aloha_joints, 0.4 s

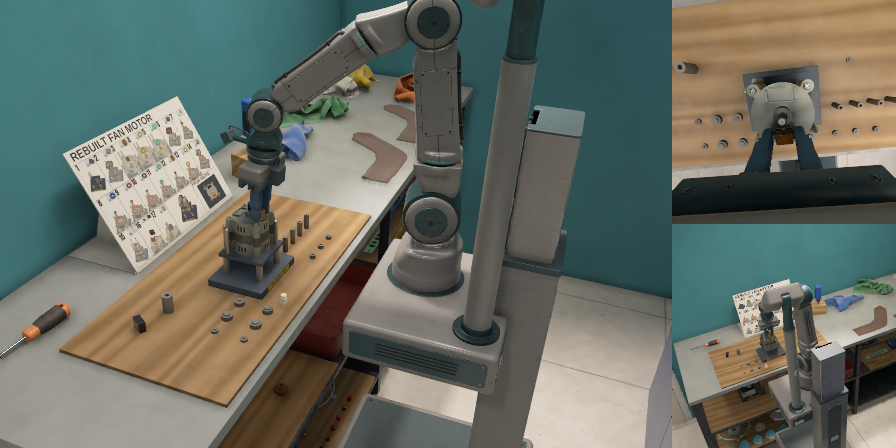R joints -11 0 6 128 -2 46 21, 402 96 174, 10 0 -100, -5 -100 0, 26. Torso joints 453. Base. Camera -165 1176 827, 30 -82 -49, -93 -36 2
[-0.185, -0.003, 0.107, 2.240, -0.040, 0.810, 0.368, 0.23, 0.453, 0.000, 0.000, 0.000]

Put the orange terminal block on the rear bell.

[-0.183, -0.020, 0.105, 2.224, -0.034, 0.844, 0.359, 0.23, 0.452, 0.000, 0.000, -0.001]
